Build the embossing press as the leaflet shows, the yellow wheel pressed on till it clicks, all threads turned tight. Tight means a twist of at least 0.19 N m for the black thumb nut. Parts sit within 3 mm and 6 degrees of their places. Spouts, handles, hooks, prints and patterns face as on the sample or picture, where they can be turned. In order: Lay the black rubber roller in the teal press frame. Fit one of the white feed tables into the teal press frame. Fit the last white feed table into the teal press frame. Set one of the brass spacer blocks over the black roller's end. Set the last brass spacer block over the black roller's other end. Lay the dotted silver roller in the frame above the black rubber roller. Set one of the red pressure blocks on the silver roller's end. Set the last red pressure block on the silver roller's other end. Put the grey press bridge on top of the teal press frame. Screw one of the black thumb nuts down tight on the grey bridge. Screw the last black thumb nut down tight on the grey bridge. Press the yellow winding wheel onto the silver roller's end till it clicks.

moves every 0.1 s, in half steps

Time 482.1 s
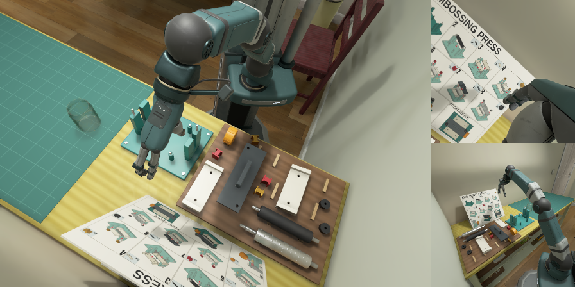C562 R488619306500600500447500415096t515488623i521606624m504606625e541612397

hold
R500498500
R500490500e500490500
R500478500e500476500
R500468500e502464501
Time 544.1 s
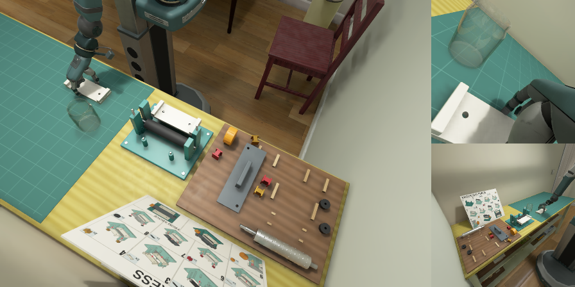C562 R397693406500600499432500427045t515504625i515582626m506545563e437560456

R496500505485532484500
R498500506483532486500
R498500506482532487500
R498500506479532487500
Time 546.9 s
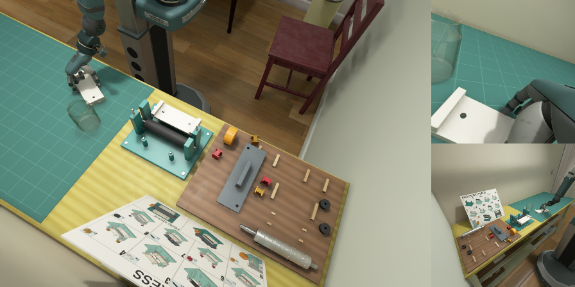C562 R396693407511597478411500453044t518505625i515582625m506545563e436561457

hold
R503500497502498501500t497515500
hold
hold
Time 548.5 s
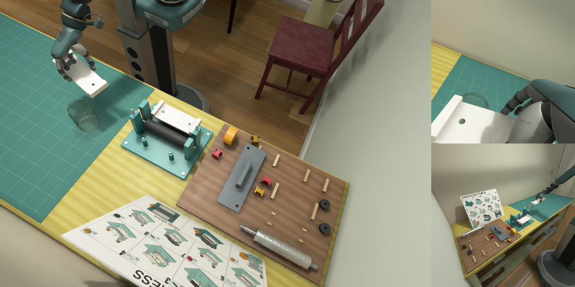C562 R411653387514598483424499435044t515505625i515582626m506545563e459545474

R563474420498480499500
R565480418498480499500
R562486421500482500500
R557492427500484500500
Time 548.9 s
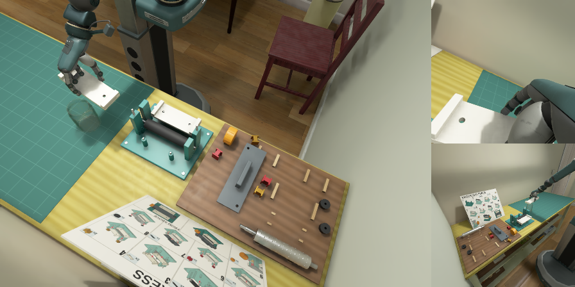C562 R423649371517597485434500425044t516504625i515582626m506545563e461547468

R547494442498488499500
R535496456498492499500
R519498477
R509500492500498500500
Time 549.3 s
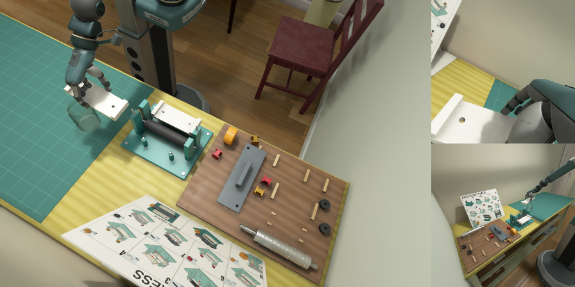C562 R430648362518597486439500421044t516504625i515582626m506545563e461548463

hold
hold
B501500500
B510500500
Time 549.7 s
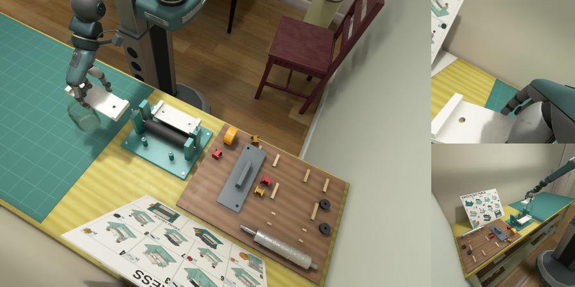C562 R430648362518597486439500421044t516504625i515582626m506545563e461548463

B524500500
R504498498499500502500 B540500500
B549500500
B549500500
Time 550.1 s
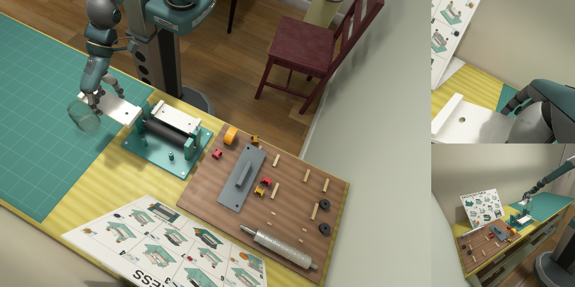C562 R443648355518597485439499421044t516504625i515582626m506545563e474548456

B540500500
B524500500
hold
hold
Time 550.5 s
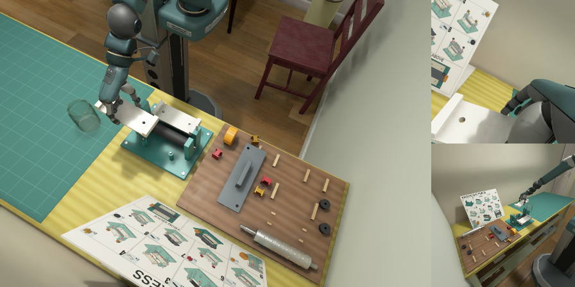C562 R453648349517597486439499421044t516504625i515582626m506545563e484548451

hold
hold
R504500498
hold
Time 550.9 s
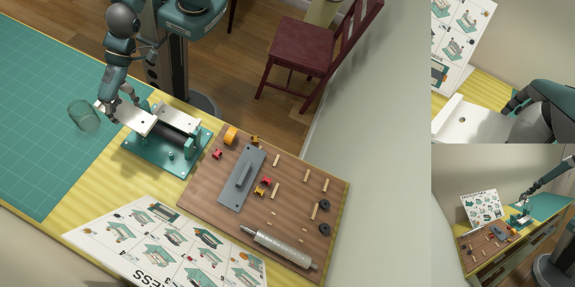C562 R453648350518597485439499421044t516504625i515582626m506545563e484548451

hold
hold
hold
R518490492497500497500
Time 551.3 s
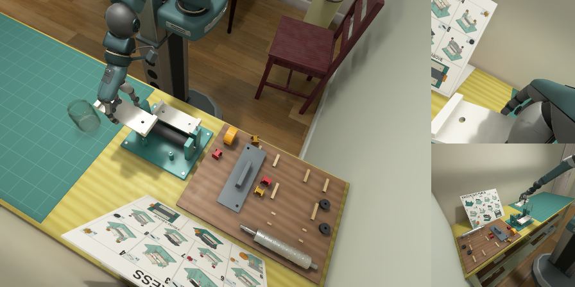C562 R453648350518597485439499421044t516504625i515582626m506545563e484548451

R540486481492502494500
R564498468491502489500
R578522461489502488500
R567560465491502489500
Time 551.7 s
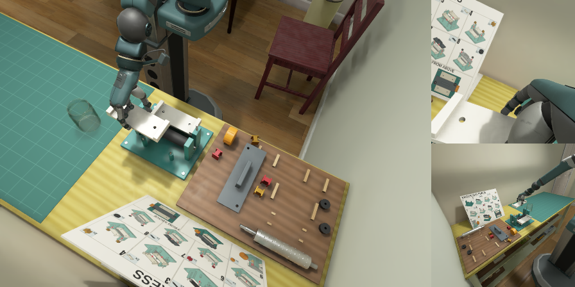C562 R464649344524595479438498421044t516504625i515582626m506545563e486549448

R546590477494502492500
R526602488497500495500
R515600495497500497500
R507580498
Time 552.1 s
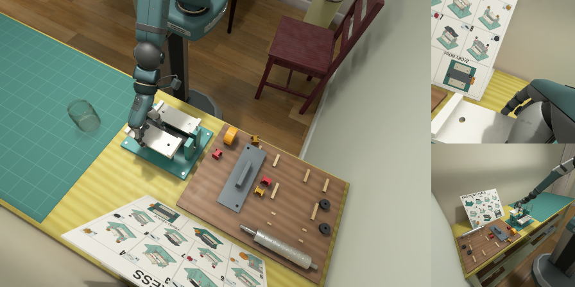C562 R471668340528593476438498422044t516504625i515582626m506545563e485556436

R503556500
R500528500
hold
hold
